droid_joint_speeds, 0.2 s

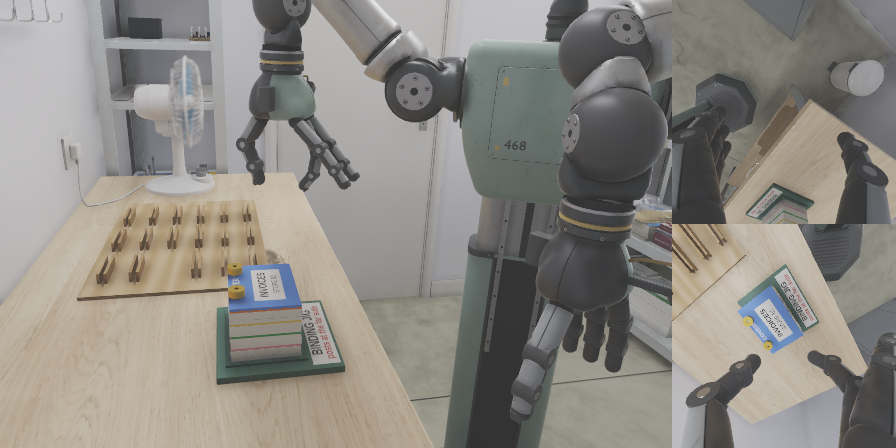R joints -1 134 13 126 -69 40 50, 386 -380 282, 0 -1 -100, 1 100 -1, 53, tips 0 -36 145, 23 101 131, 0 35 146, -23 101 130. L joints 118 1 -120 75 -68 34 -48, 592 0 177, 1 -1 -100, 86 -51 2, 126, tips 0 73 145, 23 -71 147, 0 -71 147, -23 -71 147. Torso joints 774. Base. Camera 1077 -91 485, -90 -27 -34, -29 96 3

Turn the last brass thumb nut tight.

[-0.01, 0.09, 0.13, -0.03, -0.01, 0.14, 0.07, 0.57, 0.000, 0.000, 0.000, 0.000, 0.002, -0.006, 0.000, 0.000, 0.000, 0.000, 0.000, 0.000, 0.00, -0.01, 0.00, -0.02, 0.00, 0.01, 0.00, 0.00, 0.000, 0.000, 0.000, 0.000, 0.000, 0.000, 0.000, 0.000, 0.000, 0.000, 0.000, 0.000, 0.000, 0.000, 0.000, 0.00]
